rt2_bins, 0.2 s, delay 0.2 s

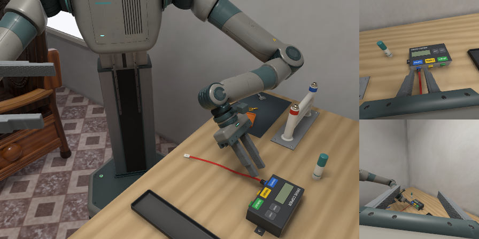R 691 -152 461, 4 100 -7, 99 -5 -15, 128. L 582 353 69, 51 44 -74, 65 -76 0, 33. Camera 1172 -12 728, -79 17 -59, 20 98 0

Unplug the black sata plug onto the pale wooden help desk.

0 128 128 128 128 128 128 0 130 133 118 128 128 128 199
